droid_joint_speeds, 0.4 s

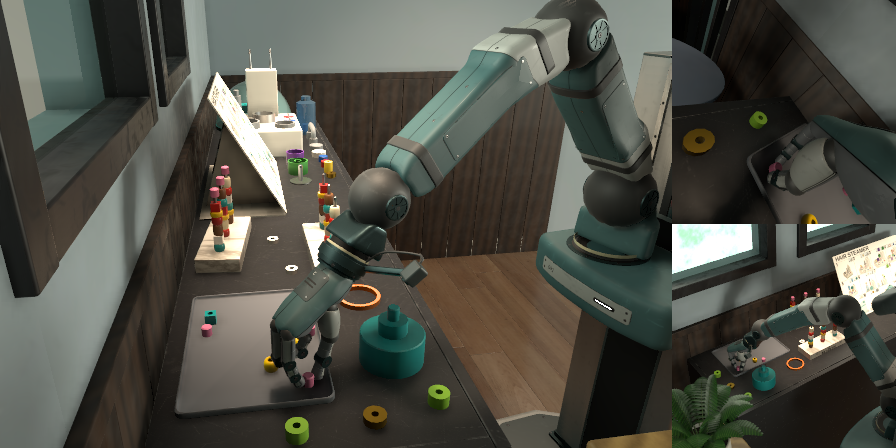R joints -13 31 95 16 0, 668 158 20, 0 0 -100, 97 23 0, 3, tips 15 33 125, 16 58 125, 7 44 73. Torso joints 477. Base. Camera 802 690 454, -28 -88 -39, -95 31 0

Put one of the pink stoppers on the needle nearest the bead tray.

[0.01, -0.06, -0.02, 0.08, -0.01, 1.00, 0.001, 0.007, -0.001, 0.000, -0.004, -0.001, 0.000, 0.000, -0.006, 0.000, 0.000, 0.000, 0.000]
